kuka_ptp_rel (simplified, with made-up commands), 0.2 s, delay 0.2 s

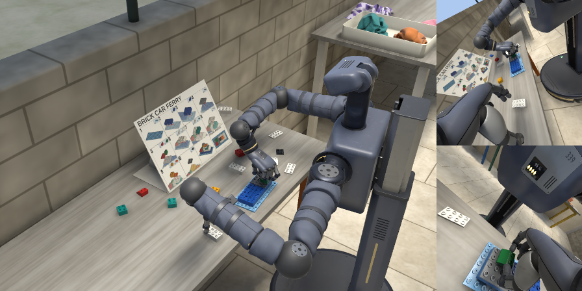R joints 84 12 -87 98 122 -91 -87, 328 30 47, -1 0 -100, -100 9 1, 16, tips 17 25 107, 17 67 108, 7 45 63, -10 43 56, -22 42 51. L joints 94 95 -77 104 128 -92 -64, 358 420 163, 0 0 -100, -18 98 0, 76, tips 15 -1 124, 24 -93 125, 6 -93 125, -10 -40 66, -21 -39 60. Torso joints 504. Base. Camera -128 1362 1177, 36 -74 -57, -90 -44 0

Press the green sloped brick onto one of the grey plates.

R: PTP_REL {A1 -0.59, A2 0.05, A3 -0.36, A4 -0.14, A5 -0.62, A6 0.23, A7 -0.39}
R: GRIP(0.8)
L: PTP_REL {A1 0.00, A2 -0.06, A3 0.01, A4 -0.02, A5 -0.02, A6 0.00, A7 0.05}
L: GRIP(76.1)
